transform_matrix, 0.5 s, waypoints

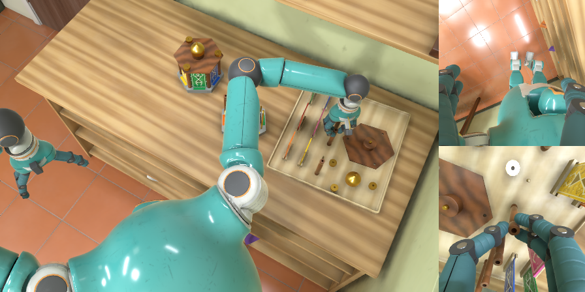R 175 -646 103, 0 0 -100, 44 90 0, 5, tips 0 -12 146, 12 11 147, -12 10 147. L 300 146 377, 0 0 -100, 0 -100 0, 126, tips 0 75 145, 12 -74 147, -12 -74 147. Base. Camera -225 -51 1257, 41 -19 -89, -47 -88 -3
right matrix: -0.900 0.436 -0.004 0.175 0.436 0.900 -0.003 -0.646 0.002 -0.005 -1.000 0.103; gripper: 0.005; thumb: 0.000 -0.012 0.146; index: 0.012 0.011 0.147; middle: -0.012 0.010 0.147
left matrix: 1.000 0.000 0.002 0.300 0.000 -1.000 0.001 0.146 0.002 -0.001 -1.000 0.377; gripper: 0.126; thumb: 0.000 0.075 0.145; index: 0.012 -0.074 0.147; middle: -0.012 -0.074 0.147
base: 0.000 0.000 0.000

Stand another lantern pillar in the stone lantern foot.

right matrix: -0.900 0.436 -0.004 0.178 0.436 0.900 -0.003 -0.643 0.002 -0.004 -1.000 0.140; gripper: 0.000; thumb: 0.000 -0.006 0.143; index: 0.012 0.006 0.145; middle: -0.012 0.005 0.145
left matrix: 1.000 0.000 0.002 0.300 0.000 -1.000 0.001 0.146 0.002 -0.001 -1.000 0.376
